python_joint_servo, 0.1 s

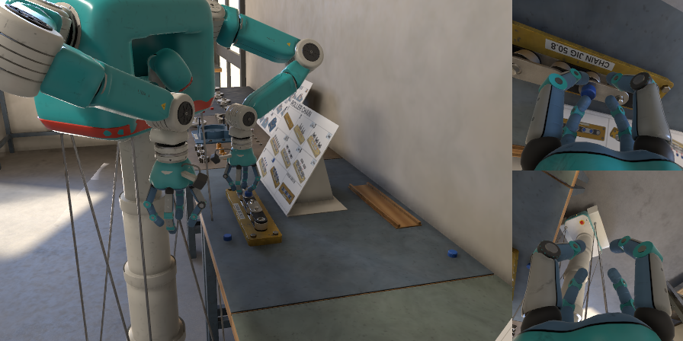R joints 73 64 -98 133 68 -67 -116, 294 -239 201, -1 0 -100, -90 -43 1, 44, tips 0 -29 123, 29 0 123, 0 29 123, -29 0 123. L joints 56 50 -116 134 -149 66 -50, 172 233 79, 0 0 -100, -96 -28 0, 33, tips 0 24 123, 24 0 123, 0 -22 122, -24 0 123. Torso joints 668. Base. Camera 813 -889 597, -44 83 -34, 88 47 -1
right.servo_j([1.277, 1.109, -1.717, 2.329, 1.187, -1.161, -2.028])
right.gripper.move(0.044)
right.move_thumb(0.000, -0.029, 0.123)
right.move_index(0.029, 0.000, 0.123)
right.move_middle(0.000, 0.029, 0.123)
right.move_ring(-0.029, 0.000, 0.123)
left.servo_j([0.982, 0.881, -2.031, 2.335, -2.599, 1.147, -0.879])
left.gripper.move(0.033)
left.move_thumb(0.000, 0.024, 0.123)
left.move_index(0.024, 0.000, 0.123)
left.move_middle(0.000, -0.022, 0.122)
left.move_ring(-0.024, 0.000, 0.123)
torso.move(0.668)
base.move(0.000, 0.000, 0.000)

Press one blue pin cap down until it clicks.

right.servo_j([1.278, 1.109, -1.717, 2.329, 1.188, -1.161, -2.029])
right.move_index(0.028, 0.000, 0.123)
left.servo_j([0.964, 0.865, -2.034, 2.299, -2.604, 1.127, -0.886])
left.gripper.move(0.034)
left.move_index(0.023, 0.000, 0.123)
left.move_middle(0.000, -0.024, 0.123)
